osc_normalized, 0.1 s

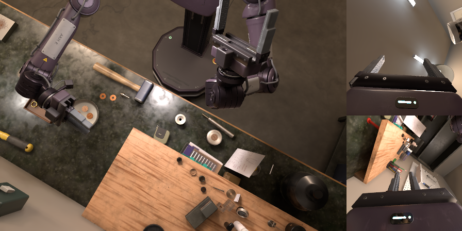R 727 -25 229, 15 97 -18, -61 24 76, 26. L 368 237 550, -53 -28 80, -35 -79 -51, 110. Camera 682 252 949, -16 -9 -98, -49 87 0

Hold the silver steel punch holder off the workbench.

[0.000, 0.001, 0.000, 0.000, 0.000, 0.000, 0.52, 0.018, -0.114, -0.069, 0.209, 0.072, -0.010, -0.99]
